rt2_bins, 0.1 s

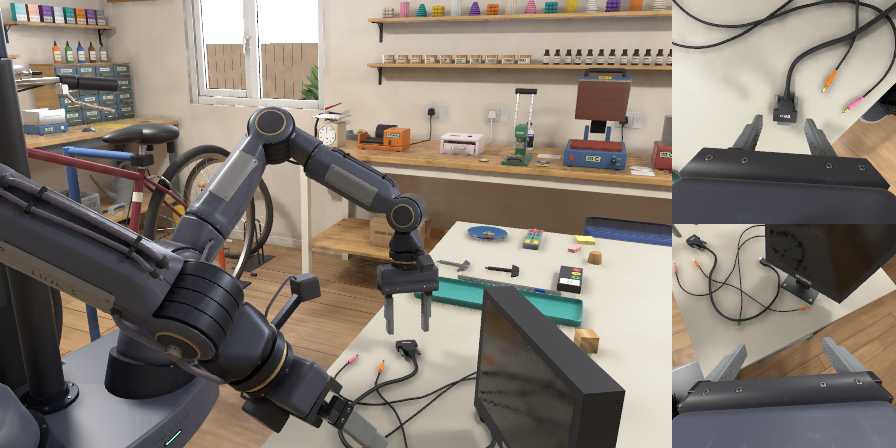R 508 -9 965, 37 52 -77, 91 -35 20, 110. L 417 459 849, 9 -11 -99, -79 -61 0, 60. Camera 750 -471 1358, -45 84 -29, 88 47 0

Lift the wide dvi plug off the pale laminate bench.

0 128 128 128 128 128 128 0 128 128 128 128 130 127 116
